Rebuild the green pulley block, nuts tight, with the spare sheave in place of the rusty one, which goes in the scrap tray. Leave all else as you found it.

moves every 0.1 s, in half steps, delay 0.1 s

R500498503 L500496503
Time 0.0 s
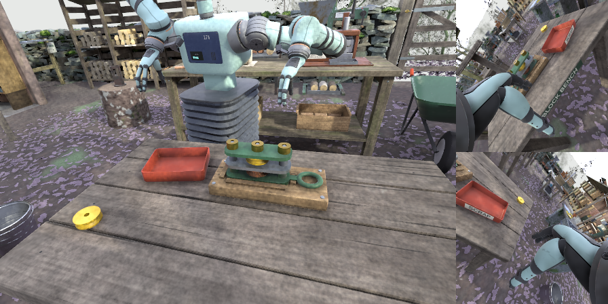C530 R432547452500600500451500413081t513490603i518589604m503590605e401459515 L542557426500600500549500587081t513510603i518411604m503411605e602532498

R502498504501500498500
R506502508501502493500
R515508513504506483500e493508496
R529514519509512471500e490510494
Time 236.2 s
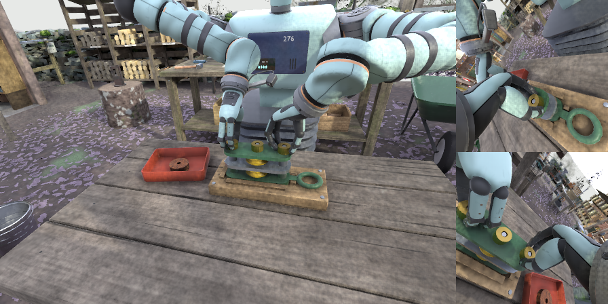C530 R499564370499600500464499407023t514522605i518557605m504557605e443489416 L527565361500600500575500434023t513478604i518442605m503442605e611516368

R497498503501406498500t499498500i500503500m500503500 L499496502500402500500t501502500i499498500m500498500
R497498503500408500500t499497500i500503500 L499496504500404500500t500503500i499497500m500497500
R499498502498408499500t500496500m500501500 L500496503499406502500t500502500m500499500
R500498503500410497500t499501500i499500500 L500498503499406502500t499500500i500501500
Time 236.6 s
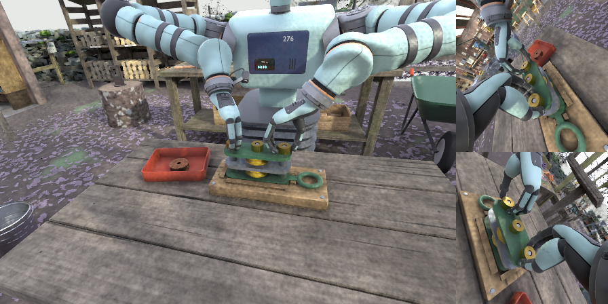C530 R498565370499600501531501405028t513520605i518561605m504561605e429497425 L527565361501600500600499500027t513480604i518440605m503440605e621507371

R499496502500412497500t500508499i499496500m500498500 L499498502500406500500t500493499i500505499m500503499
R498494499500416497500t500504500i500497500m500497500 L498496499499410502500t501485497i500510498m500505499
R501494498500432497500t500503500i500495500m500496500 L498496499499426502500t502479494i500514497m500508498
R502496501500456497500t500503499i500498499m500499500 L497496500499452502500t502476491i499516496m500508498
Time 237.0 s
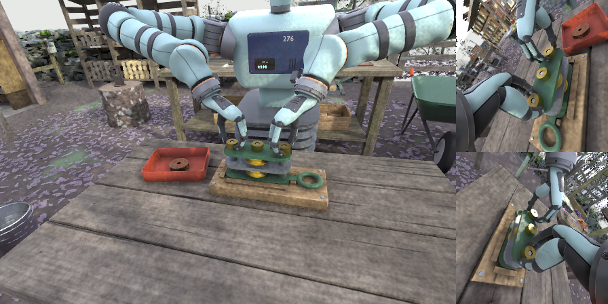C530 R498565370499600501583501444025t513522604i517559605m504560605e425500428 L527565362501600500577499564023t513477604i518442605m503441605e617501371

R502498501498492499500t500514496i500492498m500497499 L500496500499490502500t503476491
R502498501499526502500t502523492i500487496m500495498 L500496500500526500500t504474490i499515495m501507498e516502503
R502496501500552500500t502525490i499484495m500493497 L502496501501556498500t504476491i499514495m501506498
R503496500500568500500t502522492i499486496m500494498 L502496501501574498500t503479492i499512496m501505498
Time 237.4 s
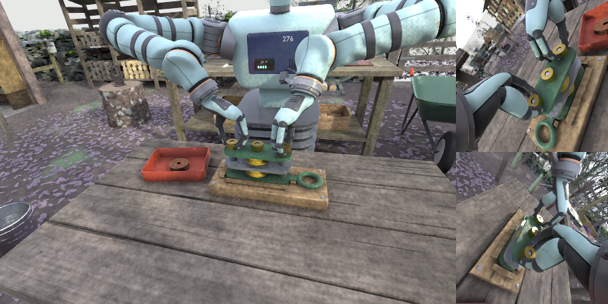C530 R498565370499600500588501452021t513524604i518557605m504558605e425502428 L527565362500600500569500572020t512476604i518444605m503444604e615500370

R502498501500574500500t503524491i499485495m500494498 L500496500502580501500t502485496i499509498m500504499
R502496501500576500500t503523491 L500496500500580503500t502486496
R502496501498576499500t504521492i499487496 L500496500499580502500t501487496i500508498m500503499
R500498500498578499500t505519493i498489497m501495498 L500498500500580500500t501488497i500507498m501503499
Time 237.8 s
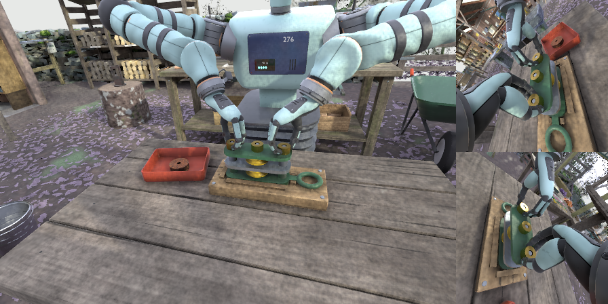C530 R498565370499600501551501414020t511524604i519557605m503557604e428494427 L527565362500600500598500522021t513476604i517443605m503443605e621502372

R500496500500578500500t506517494i498490497 L499498502500582500500t500490497i500506498m501502499
R500496500500576500500t506516495i498491498m500496499e552478460 L500498503500582500500t499491497
R500498500500576500500t507515496 L500498503500582500500t498492498m501501500
R500496500499574502500t509516496i499492498 L499496504500578500500t498489497i500509498m500503499
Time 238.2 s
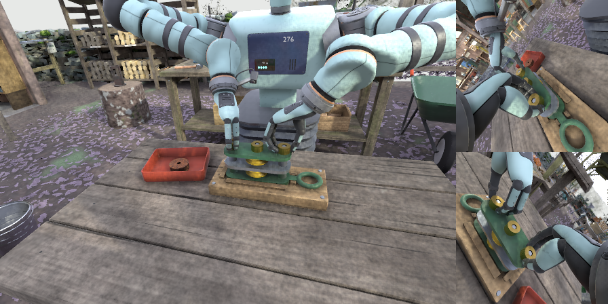C530 R498565370500600501495501400021t509524604i518557605m504558604e435492421 L527565361500600500592500461021t515476604i518442605m503443605e617511370

R499496502499560502500m500497499 L500496503500562500500t497486496i500510497m500504499
R499498502500542500500t506510497i499495498m500498499 L500498503500544500500t498489497i500507498m500503499
R497498503500526500500t502503500i499499500m500499500 L497498503498526499500t499498500i500502500m501501500
R497498503500514500500t500499500i499501500m500500499 L497496503498512499500t499502500i500499500m501500500
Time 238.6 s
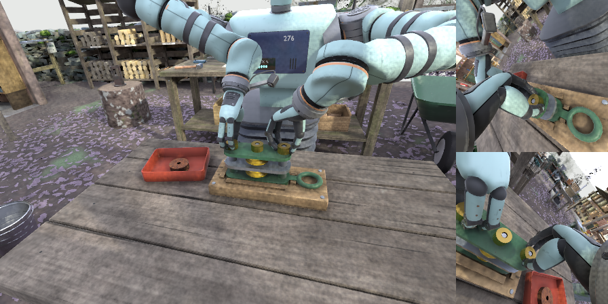C530 R499565370500600500453500412021t509524604i519556605m503558605e447486414 L527565361500600501564501424020t516475604i518443605m503443605e608515368

Rt501499500i500501500m500501500 Lt498503500i500497500m501498500
Rt501498500i500502500m500502500 L500498503t498503500i500497500m500498500
Rt501498500i500502500m500503500 Lt499503500i500496500m500497500
Rt502494500i500505500m500505500 Lt500504500m500496500
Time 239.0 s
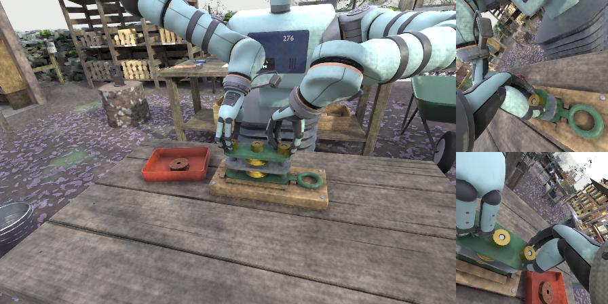C530 R498565370500600500448500415025t508522604i519559605m503559604e449486413 L527565361500600500560500420025t516479604i518440605m504441605e606515367

R500496503t503494500m500503500 Lt499504500
Ri499503500m500502501 Lt498504500
Rt502499500i499500500 Lt498502500m499500500
R500490503t502495500i499505500m500505500 L500488503t498506500i500495500m500495500
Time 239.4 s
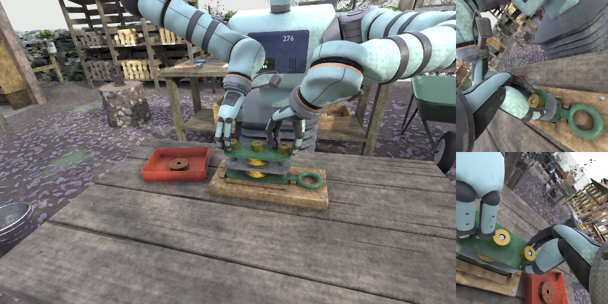C530 R498565370500600500448500415035t511516604i518563605m503563605e449486413 L527565361500600500560500420033t515483604i518438605m504437605e606515367

R500476503t501492500i500508500m500507500 L500476503t499509500i500492500m500492500
R499458502i500507500m500507500 L502458501t499508500
R497442503500498500500 L503442503
R486430507500490500500 L513430500500490500500
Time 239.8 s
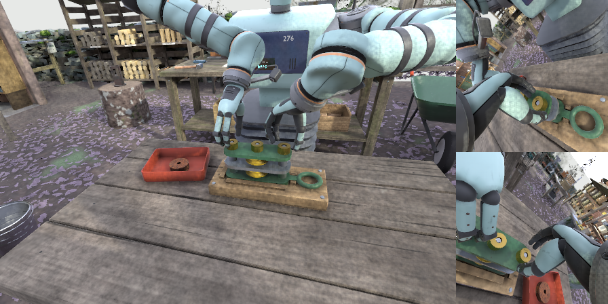C530 R498560370500600500448500415047t512510604i518569605m503569605e448482415 L527560361500600500560500420046t513490604i518431605m503431605e607513367

R473422511500480500500 L525424495500480500500e533452510
R463434513500472500500 L535434493500472500500
R455458517500466500500 L543456492500466500500
R452476517500464500500 L546476489500464500500
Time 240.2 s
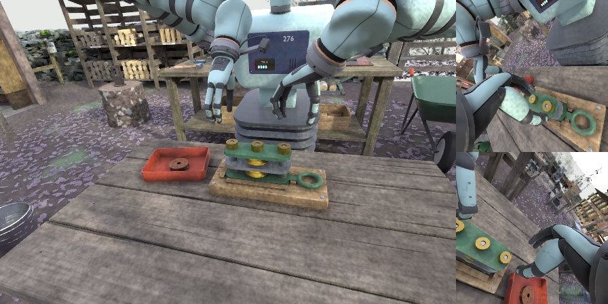C530 R493545372500600500460500408050t512508604i518570605m503571605e439477425 L533545360500600500571500429050t513492604i518430605m503429605e614503370

R451488514500464500500 L546488489500464500500
R451494514500464500500 L547494490500466500500
R453498515500464500500 L547498490500466500500
R453500515502464501500 L547500490501464498500
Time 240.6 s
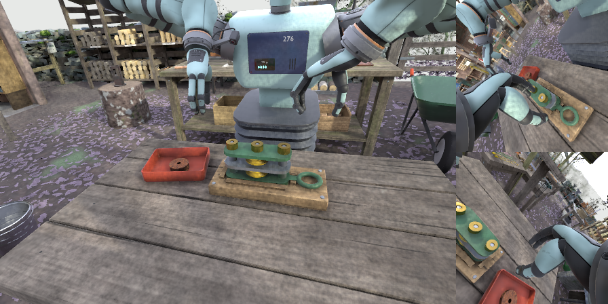C530 R482542375500600500487500401050t512508604i518570605m503571605e424483439 L543542357500600499587500451050t513492604i518430605m503429605e628500375

R455502517502464501500 L546502489501464498500
R464506511500472500500 L536506491500474500500
R478514508500486500500 L521512497500486500500
R492512504499494502500 L508512499500494500500
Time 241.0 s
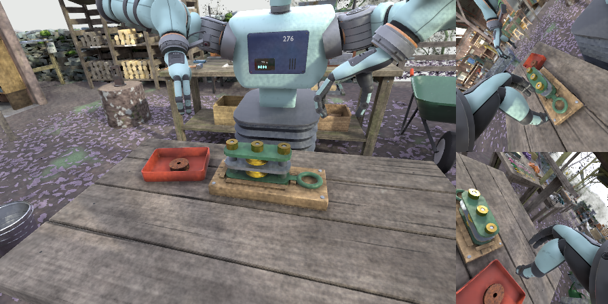C530 R473543378500600500512500401050t512508604i518570605m503571605e416488452 L552543355500600500597500475050t513492604i518430605m503429605e638499381

L503504500500498500500
hold
hold
hold
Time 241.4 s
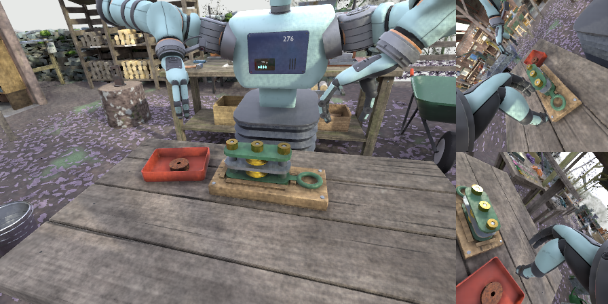C530 R472545378500600500515500401050t512508604i518570605m503571605e415489453 L553545354500600500597500478050t513492604i518430605m503429605e639500382

hold
hold
hold
hold
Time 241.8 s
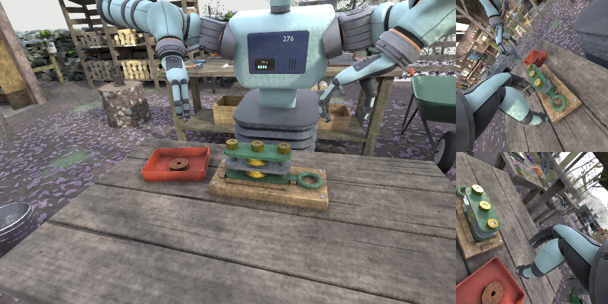C530 R472545378500600500515500401050t512508604i518570605m503571605e415489453 L553545354500600500597500477050t513492604i518430605m503429605e639500382

hold
hold
hold
hold
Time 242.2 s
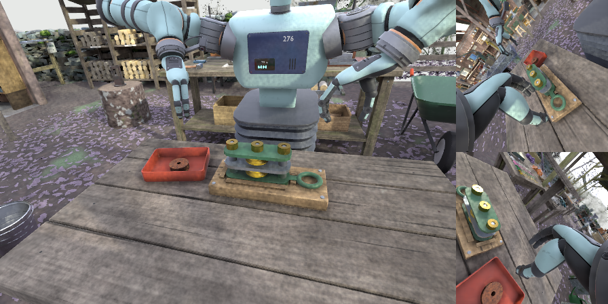C530 R472545378500600500515500401050t512508604i518570605m503571605e415489453 L553545354500600500597500477050t513492604i518430605m503429605e639500382

done
